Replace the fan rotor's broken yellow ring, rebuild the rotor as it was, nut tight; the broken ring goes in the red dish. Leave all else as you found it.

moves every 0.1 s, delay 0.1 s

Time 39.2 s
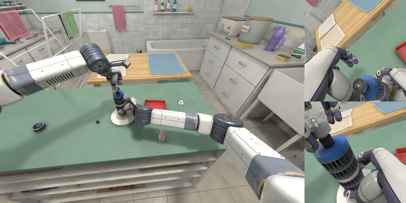C543 R456620368420557520524500597049t516513624i524577625m506577625r490543556l478542551e569594315 L455589373500600500499500400070t512498624i524413625m507412625r490460566l478461560e391547295

L483500500
L488501502t501496500
hold
hold
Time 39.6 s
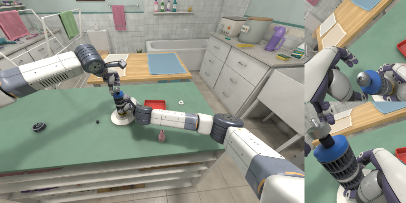C543 R456620368420557520524500597049t516513624i524577625m506577625r490543556l478542551e569594315 L451588372500600500499500400067t515495624i524413625m507412625r490460566l478461560e388548293

hold
hold
L502500501
L505500503
L509500505
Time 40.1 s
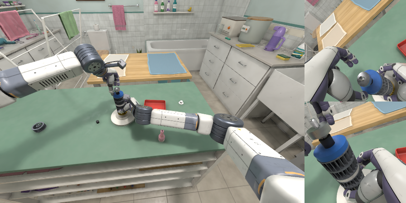C543 R456620368420557520524500597049t516513624i524577625m506577625r490543556l478542551e569594315 L451589372500600500499500400066t515494624i524413625m507412625r490460566l478461560e388548293

L512501507
L515501507
L515500507
L513500510
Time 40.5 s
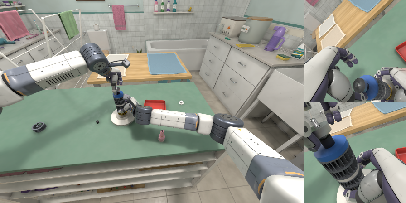C543 R456620368420557520524500597049t516513624i524577625m506577625r490543556l478542551e569594315 L455589374500600500499500400069t513497624i524413625m507412625r490460566l478461560e391548296

L509500515t503495501
L503500518t502494501
L496500518t500492501
L490500514t498490501
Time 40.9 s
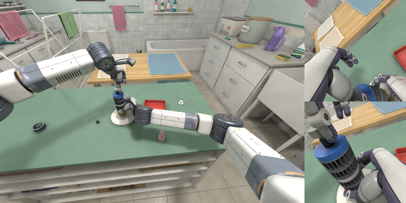C543 R456620368420557520524500597049t516513624i524577625m506577625r490543556l478542551e569594315 L459588378500600500499500400071t518499624i524413625m507412625r490460566l478461560e396548299

L484500510t495491500
L481501504t493494500e490499493
L480501498t490498499e487499491
L483502491t489504499e485499489
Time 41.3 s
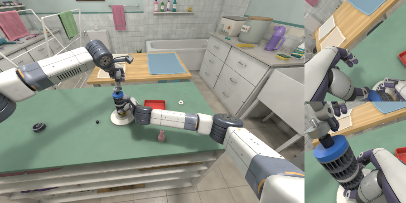C543 R456620368420557520524500597049t516513624i524577625m506577625r490543556l478542551e568594315 L456588382500600500499500400058t522486625i524413625m507412625r490460566l478461560e395548299

L488502486t490509499
L496502483t494513500
L503501483t498513500
L509501487t501511500
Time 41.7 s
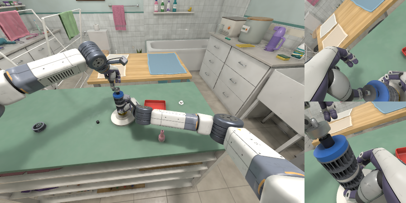C543 R457620368420557520524500597049t516513624i524577625m506577625r490543556l478542551e569594315 L451589378500600500499500400059t509487624i524413625m507412625r490460566l478461560e391548295

L512500492t503507500
L515500498t505504500
L515500503t505498500
L513500510t505496500
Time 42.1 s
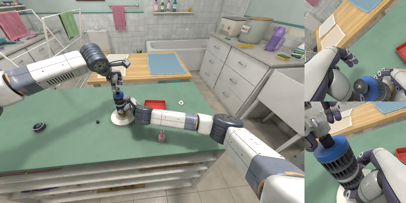C543 R456620368420557520524500597049t516513624i524577625m506577625r490543556l478542551e569594315 L455589374500600500499500400071t511499624i524413625m507412625r490460566l478461560e391548296

L508500514t504494501
L502500517t502493501
L496500517t500492501
L490501515t498491500
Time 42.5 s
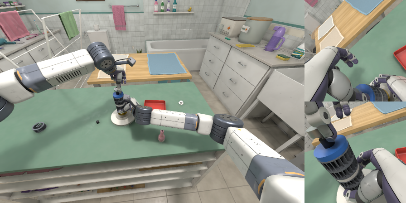C543 R456620368420557520524500597049t516513624i524577625m506577625r490543556l478542551e569594315 L459589378500600500499500400071t518499624i524413625m507412625r490460566l478461560e396548299

L485501511t496491500
L481501504t493493500e490499493
L479501498t491497500e486499490
L482502491t489502500e485499489
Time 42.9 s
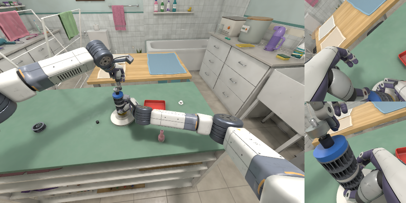C543 R456620368420557520524500597049t516513624i524577625m506577625r490543556l478542551e568594315 L456588382500600500499500400059t522487624i524413625m507412625r490460566l478461560e396548299

L487503486t489509499
L495502483t493513499
L502501483t498514499
L510501487t501512500
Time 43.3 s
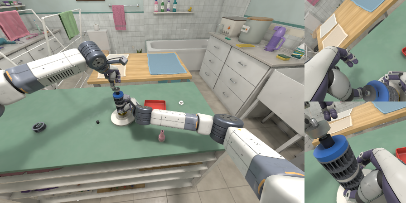C543 R456620368420557520524500597049t516513624i524577625m506577625r490543556l478542551e569594315 L451588378500600500499500400059t509487624i524413625m507412625r490460566l478461560e391548295

L513501492t503507500
L515500498t505504500
L515500504t505501500
L513500509t505499501
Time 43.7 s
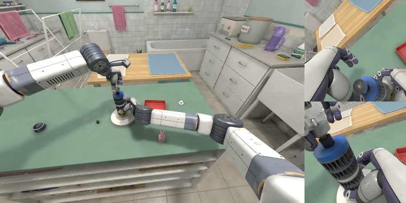C543 R456620368420557520524500597049t516513624i524577625m506577625r490543556l478542551e569594315 L455589374500600500499500400071t510499623i524413625m507412625r490460566l478461560e391548296

L509500514t504497501
L502500516t502494501
L496500517t501492501
L490501518t499490501
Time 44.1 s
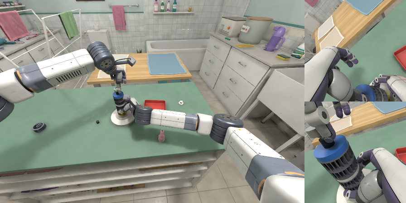C543 R456620368420557520524500597049t516513624i524577625m506577625r490543556l478542551e569594315 L459588378500600500499500400074t517502624i524413625m507412625r490460566l478461560e396548299

L484501517t496489501
L477501511t493491500e492498494
L474501501t493495499
L478500489t495499499
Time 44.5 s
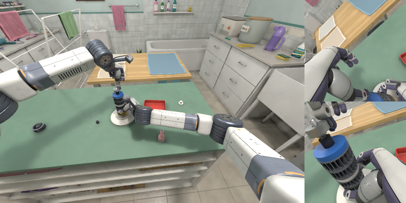C543 R456620368420557520524500597049t516513624i524577625m506577625r490543556l478542551e569594315 L455588383500600500499500400062t517490625i524413625m507412625r490460566l478461560e396548299

L486500480t499503500
L496501476t501505500
L504501476
Rt498523496i499489499m501488497 L514501481
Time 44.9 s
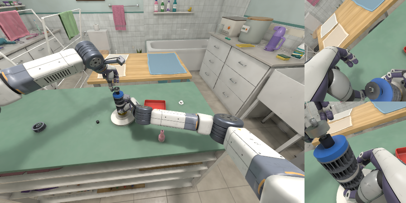C543 R456620368420557520524500597049t516513624i524577625m506577625r490543556l478542551e569594315 L449588377500600500499500400063t514491624i524413625m507412625r490460566l478461560e390548294

L519500487
L517500493
L509500496
L502499496
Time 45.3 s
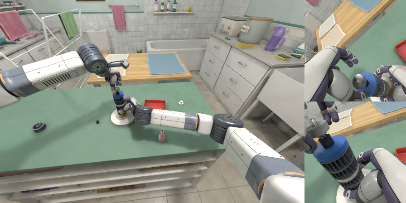C543 R456620368420557520524500597049t516513624i524577625m507577625r490543556l478542551e569594315 L455588371500600500499500400065t515493624i524413625m507412625r490460566l478461560e390548294

L499497494
L498495493
L499495493
L499497495
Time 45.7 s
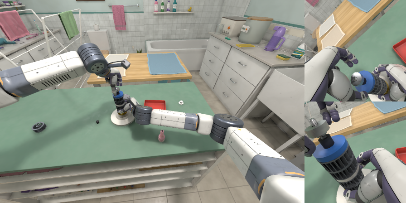C543 R456620368420557520524500597049t516513624i524577625m507577625r490543556l478542551e569594315 L455587369500600500499500400065t515493624i524413625m507412625r490460566l478461560e389547293

hold
hold
hold
L500500501500516500500t500494500i500506500m500505500e493501494
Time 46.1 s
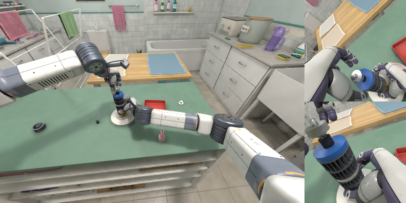C543 R456620368420557520524500597049t516513624i524577625m507577625r490543556l478542551e569594315 L455586368500600500499500400065t515493624i524413625m507412625r490460566l478461560e388547293

L500500501500533500500
L498500501500546500500t500494500i500506500m500505500
L499501500500550499500t500495500i500505500m500505500
Rt500523496 L500500501500549499500t500496500i500505500m500505500
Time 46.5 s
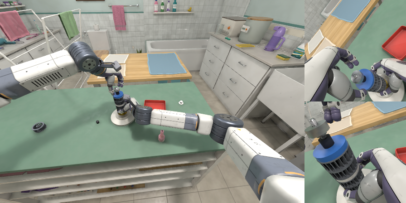C543 R456620368420557520524500597049t515513624i524577625m507577625r490543556l478542551e569594315 L455586368499600500457499410054t515488624i524419625m507418625r490460566l478461560e385550290

L500500501501544499500t500496500i500505500m500505500
L500499501501529500500t500496500i500505500m500505500e506506506
L499499501t500496500i500505500m500505500
L499499500500503500500t500496500i500504500m500505500
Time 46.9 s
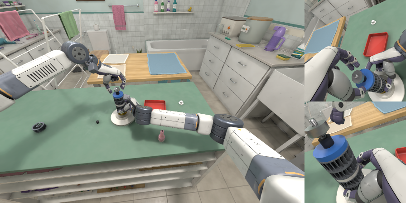C543 R456620368420557520524500597049t516513624i524577625m507577625r490543556l478542551e569594315 L455586368500600500421500439044t515483624i524425625m507423625r490460566l478461560e386554291

L499500500t500496500i500504500m500505500
Lt500496500i500504500m500505500
Lt500496500i500504500m500505500
Lt500496500i500504500m500505500
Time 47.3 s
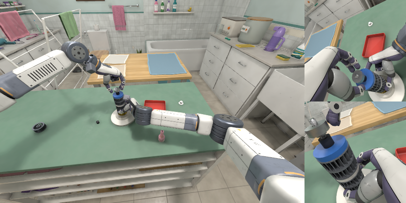C543 R456620368420557520524500597049t516513624i524577625m507577625r490543556l478542551e569594315 L455586368500600500419500441034t515479624i524430625m507430625r490460566l478461560e386554291

Lt500496500i500504500m500505500
Lt500496500i500504500m500505500
Lt500496500i500504500m500505500
Lt500499500i499500500m500501500
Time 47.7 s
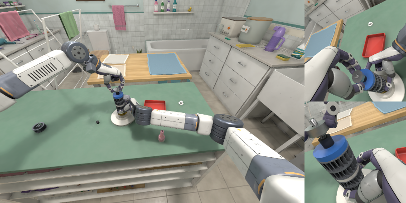C543 R456620368420557520524500597049t516513624i524577625m507577625r490543556l478542551e569594315 L455586368500600500419500441024t515475625i524435625m507435626r490460566l478461560e386554291

L499501500500497500500t500494498i499502499m500503498r500500499l501500499
L499501500500485500500t501488497i499504498m499505497r500500497l501500497
L499500500500470500500t501485496i499507498m499507497
L500500500500458500500t501487497r500500497l501500497e495483494
L500500500500452500500r500500497l501500497
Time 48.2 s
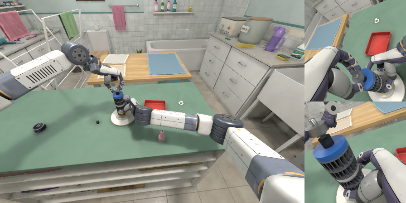C543 R456620368420557520524500597049t516513624i524577625m507577625r490543556l478542551e569594315 L455587368500600500431500428022t515473624i523435625m506435625r490460564l479461557e385553290

L500500501500450500500
L500500501500450500500t500488497r500500497l500500498
L500500501500449500500r500500497l500500498
L500500501500450500500
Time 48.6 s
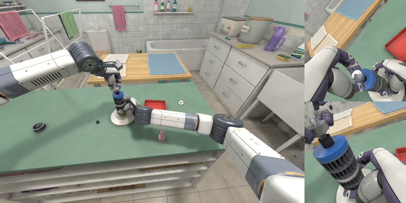C543 R456620368420557520524500597049t516513624i524577625m507577625r490543556l478542551e569594315 L455586368500600500488500401022t516473624i523435625m506436625r490460560l479461555e387546291

L500500501500452500500r500499498l500499498e531489522
L500500501500457500500
L500498501500472500500
L500496500t500490497i500505499m500506498r499499499l500499499
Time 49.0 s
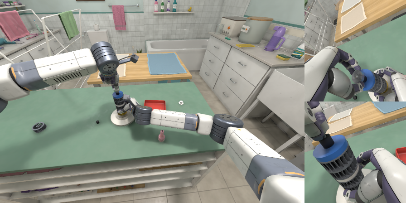C543 R456620368420557520524500597049t516513624i524577625m507577625r490543556l478542551e569594315 L455586368500600500548500412022t515473624i523436625m506436625r490460558l479460552e397543299

L500491500t500492498i500504499m500505498
L500486499r500499499l500499499
L498484498500501500500t500491498r500498499l500499499
Rt501523496m499488496 L494483494500502500500
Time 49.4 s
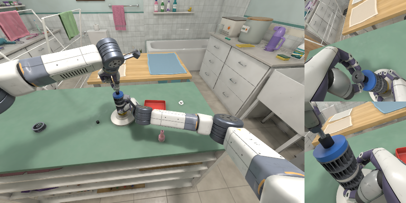C543 R456620368420557520524500597049t516513624i524577625m507577625r490543556l478542551e569594315 L455583368500600500557500418022t515473624i524436625m506436625r490459557l478459551e400541300

L487487485500504500500t500489497m500506498
L480492476500507500500t500488497i499505499e472495479
L476501471500509500500t500487497i499506499m500507498
L474509469500510500500t500489498i499505499m500506498
